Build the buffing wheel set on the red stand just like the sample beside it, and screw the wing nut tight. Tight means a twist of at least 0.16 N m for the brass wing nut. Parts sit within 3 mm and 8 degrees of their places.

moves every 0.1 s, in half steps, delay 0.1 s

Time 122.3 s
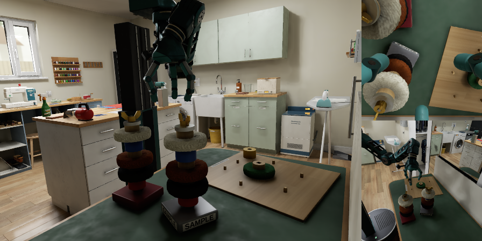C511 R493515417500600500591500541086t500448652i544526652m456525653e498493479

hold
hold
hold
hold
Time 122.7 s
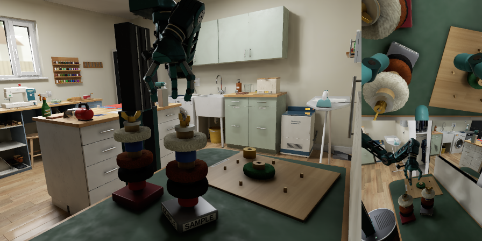C511 R492515417500600500591500541086t500448652i544526652m456525653e498493479

done
